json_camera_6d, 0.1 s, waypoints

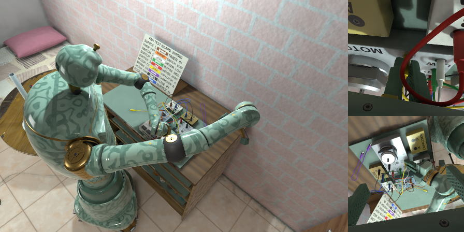R 190 67 962, -33 35 88, -73 49 -47, 110. L 17 107 1305, 48 21 85, -57 -66 49, 10. Base. Camera 1948, 7 -63 -77
{"right": {"position": [0.190, 0.067, 0.962], "rotation": [0.594, 0.799, -0.093, -0.732, 0.489, -0.474], "gripper": 0.110}, "left": {"position": [0.017, 0.107, 1.305], "rotation": [-0.664, 0.720, 0.200, -0.571, -0.661, 0.487], "gripper": 0.010}, "base": [0.000, 0.000, 0.000]}

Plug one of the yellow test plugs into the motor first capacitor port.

{"right": {"position": [0.191, 0.067, 0.962], "rotation": [0.600, 0.795, -0.093, -0.727, 0.493, -0.478], "gripper": 0.110}, "left": {"position": [0.016, 0.116, 1.317], "rotation": [-0.673, 0.715, 0.187, -0.569, -0.663, 0.487], "gripper": 0.000}, "base": [0.000, 0.000, -0.001]}
